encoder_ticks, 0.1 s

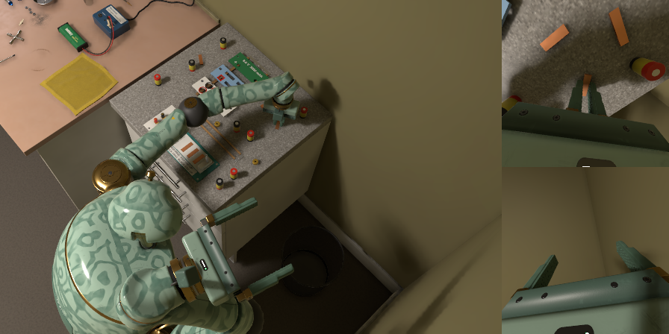R joints 169 10 -17 70 99 -165 -90, 349 -234 745, 99 3 10, 3 -100 -2, 110. L joints 110 28 -81 43 -137 117 23, 721 324 16, 0 1 -100, 75 -66 0, 11. Torso joints 123. Base. Camera 187 -447 1508, 22 39 -89, 90 -43 4
3975,2167,1859,2842,3176,173,1029,110,3301,2370,1127,2533,494,3383,2312,11,123,0,0,2048

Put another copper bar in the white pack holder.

3976,2168,1859,2842,3176,173,1029,110,3308,2373,1124,2539,494,3390,2311,8,123,0,0,2048
